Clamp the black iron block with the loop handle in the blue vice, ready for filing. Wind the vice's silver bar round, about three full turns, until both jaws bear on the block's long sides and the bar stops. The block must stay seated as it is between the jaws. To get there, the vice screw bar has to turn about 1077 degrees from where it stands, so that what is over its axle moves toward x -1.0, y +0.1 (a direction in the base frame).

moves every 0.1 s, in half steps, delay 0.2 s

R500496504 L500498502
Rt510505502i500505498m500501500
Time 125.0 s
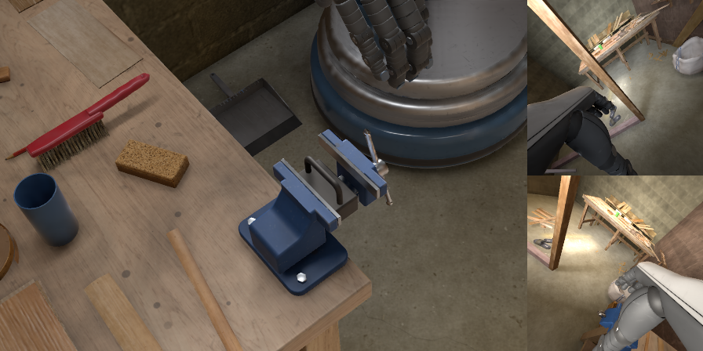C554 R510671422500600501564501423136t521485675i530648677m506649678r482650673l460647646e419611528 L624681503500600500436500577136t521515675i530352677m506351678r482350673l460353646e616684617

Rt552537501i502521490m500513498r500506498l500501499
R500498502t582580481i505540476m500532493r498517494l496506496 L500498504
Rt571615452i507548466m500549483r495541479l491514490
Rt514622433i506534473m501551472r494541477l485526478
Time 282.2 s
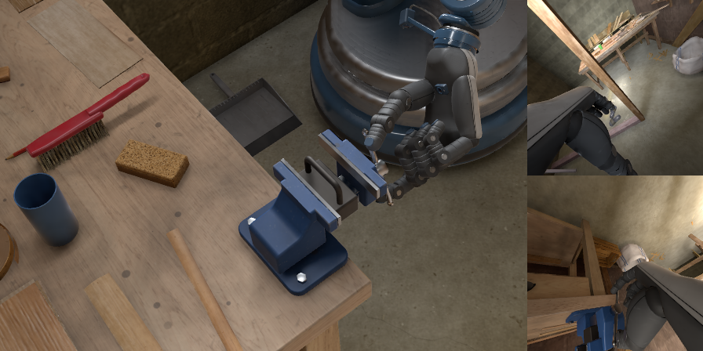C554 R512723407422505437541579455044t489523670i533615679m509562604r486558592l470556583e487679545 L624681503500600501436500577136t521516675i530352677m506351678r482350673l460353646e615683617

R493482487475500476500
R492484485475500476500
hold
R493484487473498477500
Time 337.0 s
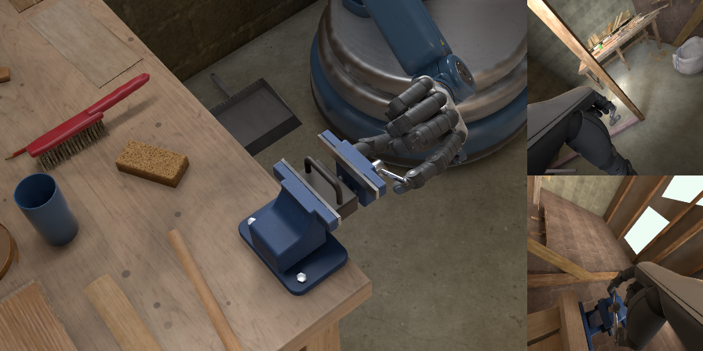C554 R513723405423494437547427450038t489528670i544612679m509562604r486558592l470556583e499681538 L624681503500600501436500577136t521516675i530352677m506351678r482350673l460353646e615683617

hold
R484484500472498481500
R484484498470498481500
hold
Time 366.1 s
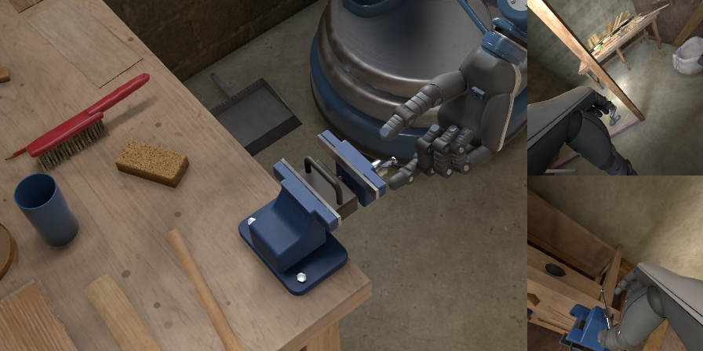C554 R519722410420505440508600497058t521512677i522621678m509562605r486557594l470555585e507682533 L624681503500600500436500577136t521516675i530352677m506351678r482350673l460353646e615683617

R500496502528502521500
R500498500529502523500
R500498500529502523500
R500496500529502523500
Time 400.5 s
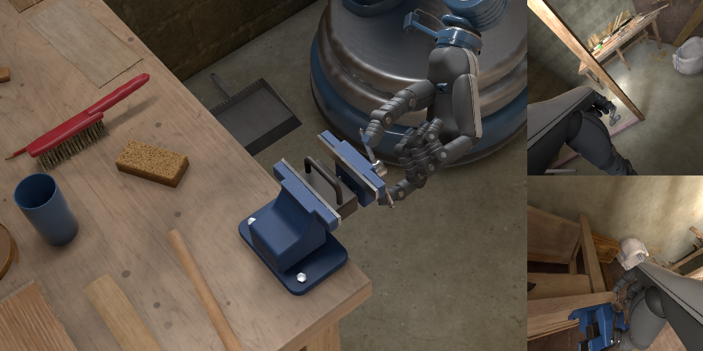C554 R512722408420501440540576449045t493525670i530621679m509562605r486557593l470555585e495682550 L624681503500600500436500577136t521516675i530352677m506351678r482350673l460353646e615683617

Rt525475502
R492494497t529474502
Rt525475502
R492494497471498475500t531475503
Rt524476502i472529491
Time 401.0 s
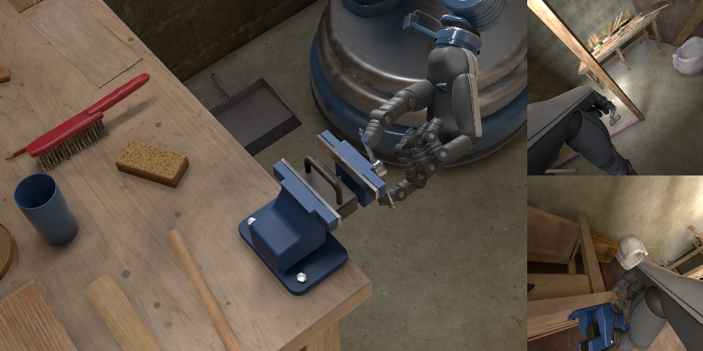C554 R512722407420501440540575448045t493525670i530621679m509562605r486557593l470555585e495682551 L624681503500600501436500577136t521516675i530352677m506351678r482350673l460353646e615683617

Rt531475503
R492494497473498475500t531474502
R492494497471498475500t527474502
Rt530474502
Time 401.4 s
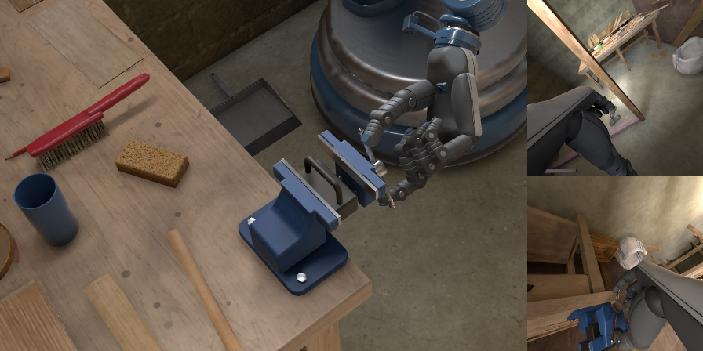C554 R512722408420501439541574447045t493525671i530621679m509562605r486557593l470555585e495682551 L624681503500600500436500577136t521516675i530352677m506351678r482350673l460353646e615683617

Rt526475502
Rt524475502
Rt531474502i472529489
hold
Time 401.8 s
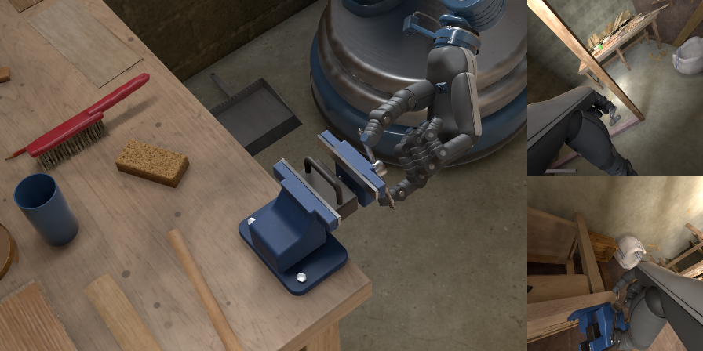C554 R512722408420501440542573446045t493525671i530621680m509562605r486557593l470555585e495682551 L624681503500600501436500577136t521516675i530352677m506351678r482350673l460353646e615683617

Rt530474502
Rt524475502
R492494497473500475500t528475502
R492494497471500473500t530475502
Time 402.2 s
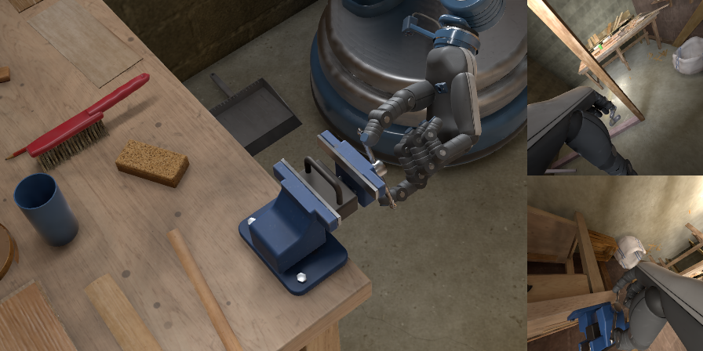C554 R512722408421500439541573446045t494525671i529621679m509562605r486557593l470555585e495682552 L624681503500600501436500577136t521516675i530352677m506351678r482350673l460353646e615683617

Rt526475502i473528490
R492494497t531474502e478496518
R492494497471496477500t527475502e469494515
Rt530475502e476494519
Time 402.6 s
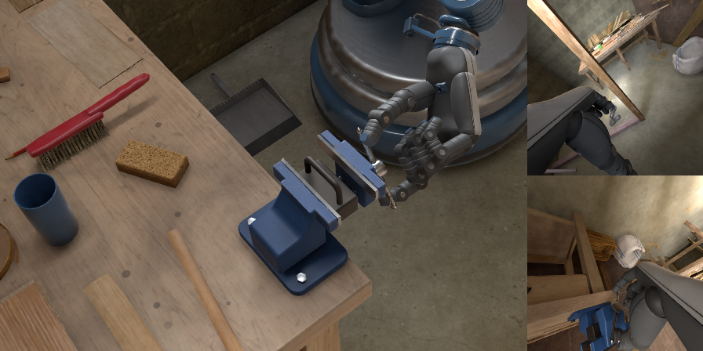C554 R512722408420501440542572445045t493525671i529621679m509562605r486557593l470555585e495682552 L624681503500600500436500577136t521516675i530352677m506351678r482350673l460353646e615683617

R492494497471498477500t527475502
R492494497471498477500t530475502
R492494497471496477500t526476502
R492492497471496477500t531476502i472530490
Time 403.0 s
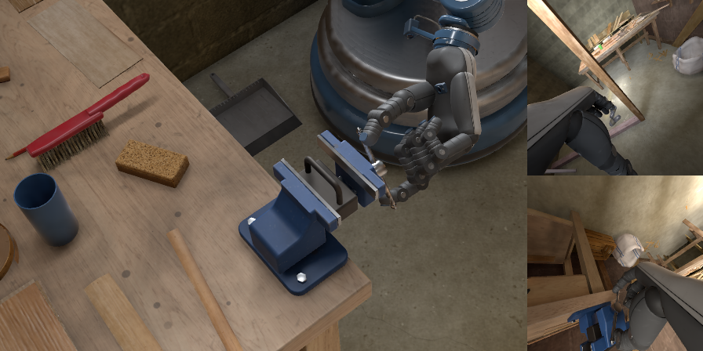C554 R512722407420501440543570443047t493523670i529620678m509562605r486557593l470555585e493681550 L624681503500600500436500577136t521516675i530352677m506351678r482350673l460353646e615683617

hold
R492494497472496479500t526476502
Rt531476503
R492492497472496479500
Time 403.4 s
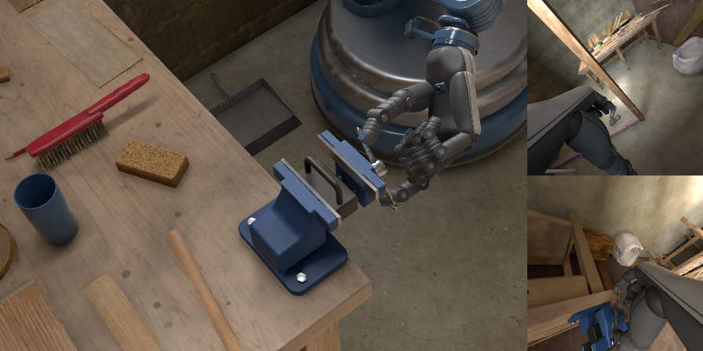C554 R512723407419502441544569442047t492523670i529620678m509562605r486557593l470555585e493681551 L624681503500600501436500577136t521516675i530352677m506351678r482350673l460353646e615683617

R492492497472496479500t527477502i473531490
R492492497470494479500t532476502e478496524
R492492497470494479500t530476502e472494519
Rt527476502i472531490e478494520
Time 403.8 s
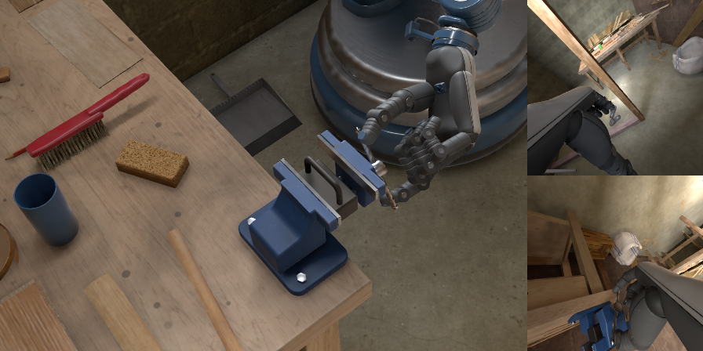C554 R512723407419502441545567441047t492523670i529620678m509562605r486557593l470555585e493681551 L624681503500600500436500577136t521516675i530352677m506351678r482350673l460353646e615683617

R492492497472496479500t526477502
Rt527476502
R492492497472494481500t526477502
Rt527476502
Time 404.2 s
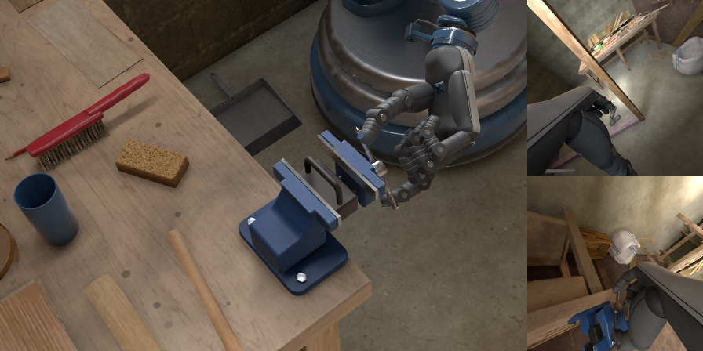C554 R512723408419502441546565439046t491523670i529620679m509562605r486557593l470555585e491680550 L624681503500600500436500577136t521516675i530352677m506351678r482350673l460353646e615683617

R492492497472494481500t526477502
R492492497472494481500t527476502
Rt526477502
R492492497472494483500t527476502
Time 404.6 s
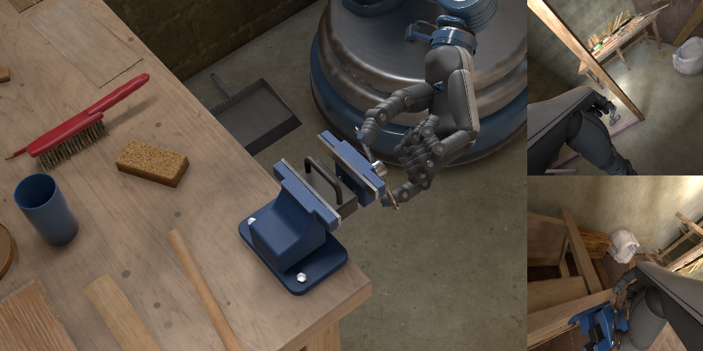C554 R512723408419502441546564439047t492523670i529620679m509562605r486557593l470555585e491680551 L624681503500600500436500577136t521516675i530352677m506351678r482350673l460353646e615683617

Rt526477502
R492492497472494483500t527476502
Rt526477502
R492492497472494483500t527476503i472530491
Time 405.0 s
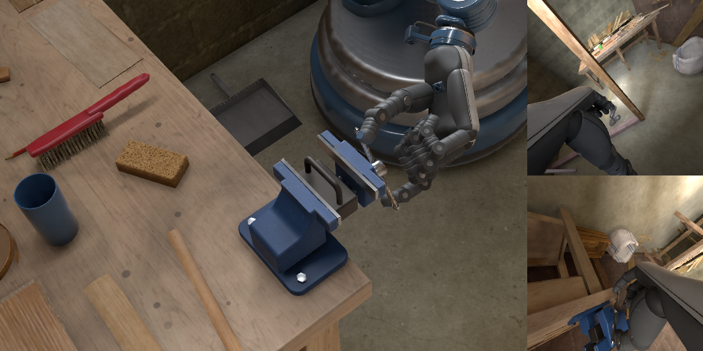C554 R512723408419502441547563438047t492523670i529620679m509562605r486557593l470555585e490680551 L624681503500600500436500577136t521516675i530352677m506351678r482350673l460353646e615683617

Rt526477502
R492492497474494483500t528477502
Rt527477502i473531489
R492492497472494483500t528477502
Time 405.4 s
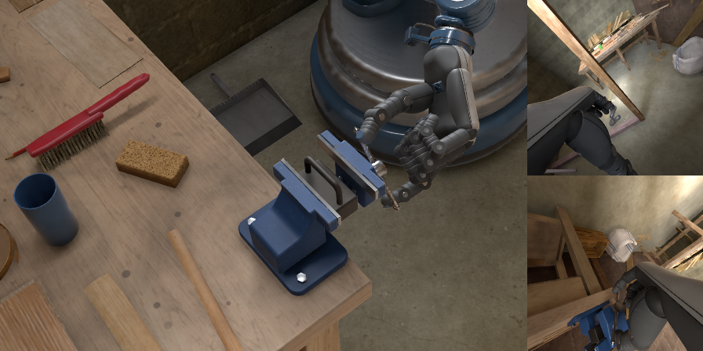C554 R512723407419503441548561437047t491523670i529620680m509562605r486557593l470555585e490680551 L624681503500600500436500577136t521516675i530352677m506351678r482350673l460353646e615683617

Rt527477503
Ri473532489
R492490497474494485500
R492490497474494483500i473533489
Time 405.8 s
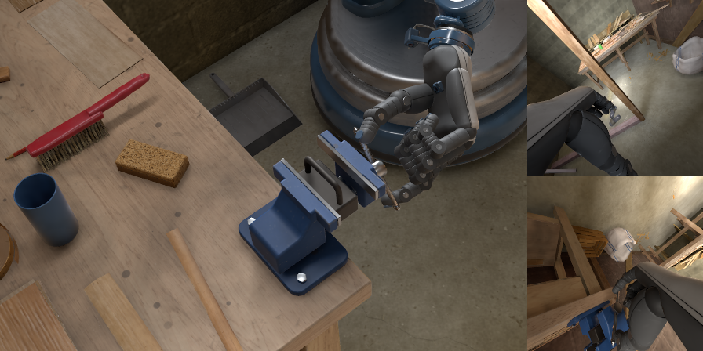C554 R512723407419503441549560436047t491522670i529619679m509562605r486557593l470555585e490681552 L624681503500600501436500577136t521516675i530352677m506351678r482350673l460353646e615683617

R492490497474494483500t527477502
R492490497474494483500t528477502
R492490497472494483500t527477502i473533489
Rt528477503
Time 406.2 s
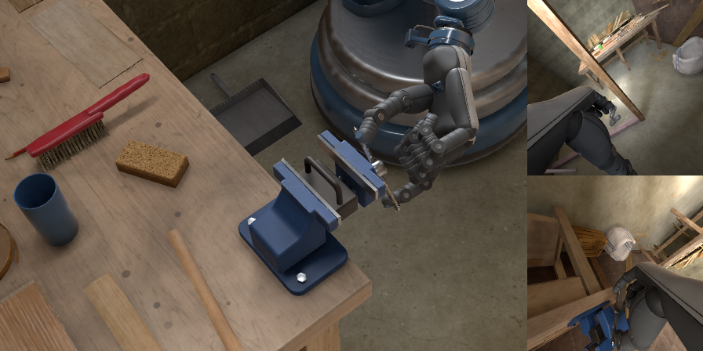C554 R512723408419502441549559436047t491523670i529620679m509562605r486557593l470555585e491681552 L624681503500600500436500577136t521516675i530352677m506351678r482350673l460353646e615683617

Rt527477503
R492492497474494485500t528477503i472534489
Rt527477502
Rt528477502
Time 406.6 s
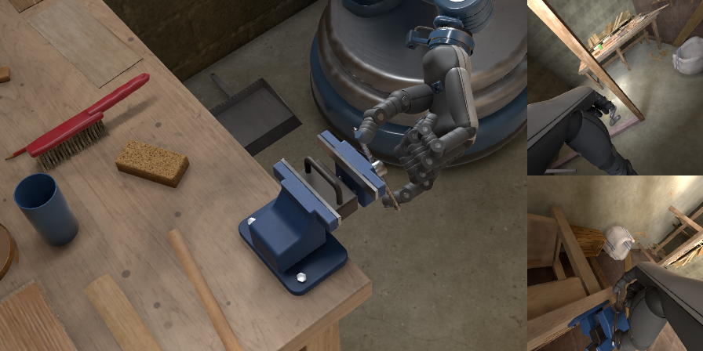C554 R512723408419503441549557435047t491523670i528620679m509562605r486557593l470555585e491681552 L624681503500600500436500577136t521516675i530352677m506351678r482350673l460353646e615683617

R492492497472492487500t527477502
Rt528476502
R492490497474494487500t527477502
R492490497474494487500t528477502i473533488
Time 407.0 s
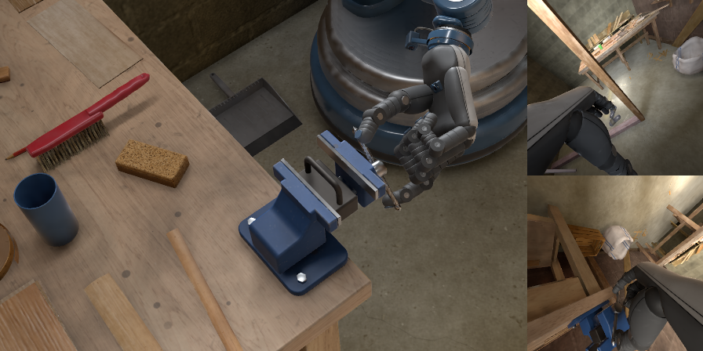C554 R512723408419503441550555434047t490523670i528620679m509562605r486557593l470555585e491681553 L624681503500600500436500577136t521516675i530352677m506351678r482350673l460353646e615683617

Rt527477502
R490490497472492487500t528477503
Rt527477503
R492490497t528477503
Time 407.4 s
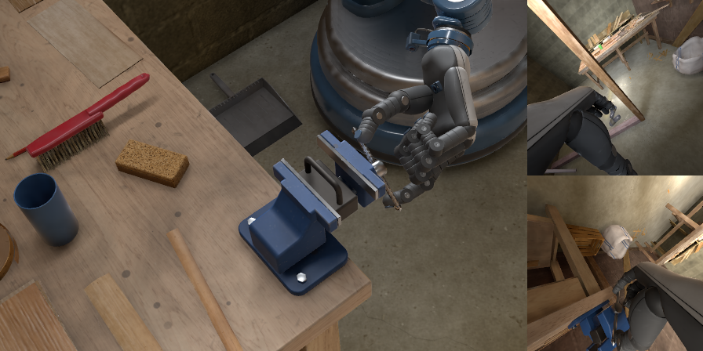C554 R512723407419503441551554433047t491523670i528620679m509562605r486557593l470555585e491681553 L624681503500600501436500577136t521516675i530352677m506351678r482350673l460353646e615683617

R492490497474492487500t527477503
Rt528477503
R492488497474492487500t527477502i473534489
Rt528477502
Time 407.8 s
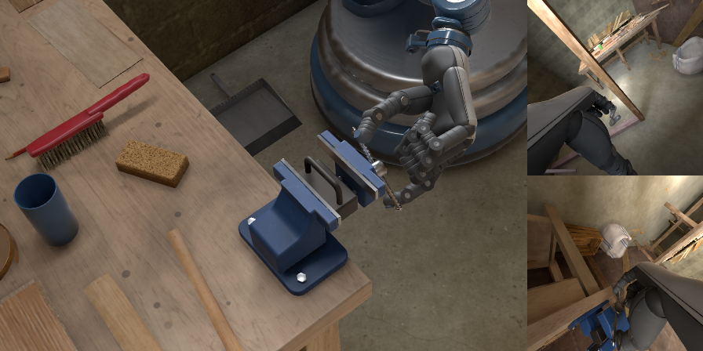C554 R512724407419503441551553432047t490523670i528620679m509562605r486557593l470555585e491681554 L624681503500600500436500577136t521516675i530352677m506351678r482350673l460353646e615683617

R492488497474492487500t527477502
Rt528477503i473534489
R492490497475492489500t527477502
R490490497475492489500t528477502
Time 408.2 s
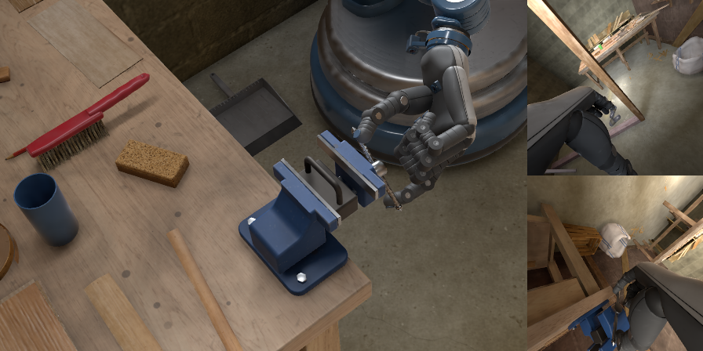C554 R512724407419504442552551432047t490523670i528620679m509562605r486557593l470555585e491681554 L624681503500600500436500577136t521516675i530352677m506351678r482350673l460353646e615683617

R490490497475492489500t527477502i473535488
R492490497475492489500t528477502
R492490497475492489500
Rt528477503
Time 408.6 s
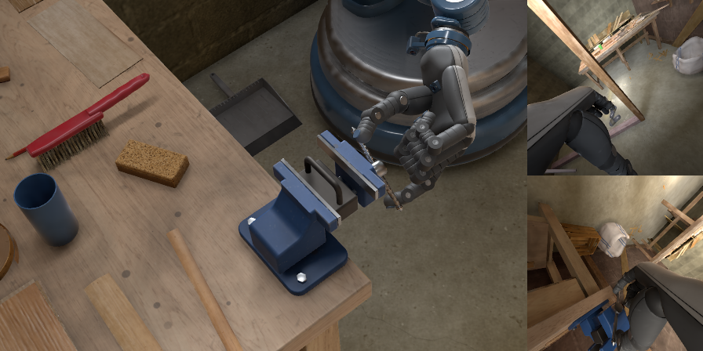C554 R512724407419504442552550431047t490523670i528620679m509562605r486557593l470555585e491681554 L624681503500600500436500577136t521516675i530352677m506351678r482350673l460353646e615683617

R490490497475492491500t527478503
R492490497475492491500t528477503
R490488497475492491500
R490488497475492491500
